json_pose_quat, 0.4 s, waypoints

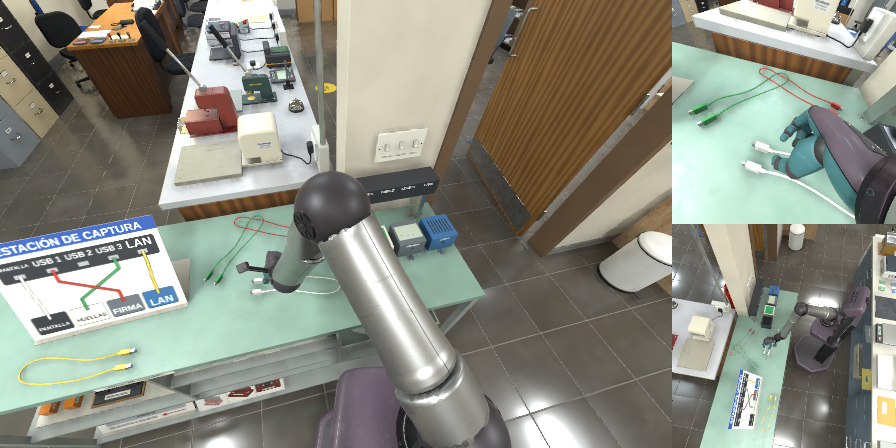R 404 453 917, -8 39 -91, 98 21 0, 14, tips 15 26 125, 15 67 126, 6 44 75, -10 41 66, -21 39 60. Base. Camera 18 169 1684, 63 10 -77, 16 -99 0
{"arm": {"position": [0.404, 0.453, 0.917], "rotation": [0.160, -0.615, -0.761, -0.130], "gripper": 0.014, "thumb": [0.015, 0.026, 0.125], "index": [0.015, 0.067, 0.126], "middle": [0.006, 0.044, 0.075], "ring": [-0.010, 0.041, 0.066], "little": [-0.021, 0.039, 0.060]}, "base": [0.000, 0.000, 0.000]}

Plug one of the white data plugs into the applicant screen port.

{"arm": {"position": [0.393, 0.479, 0.901], "rotation": [0.162, -0.621, -0.755, -0.133], "index": [0.015, 0.068, 0.126], "middle": [0.006, 0.043, 0.075]}}
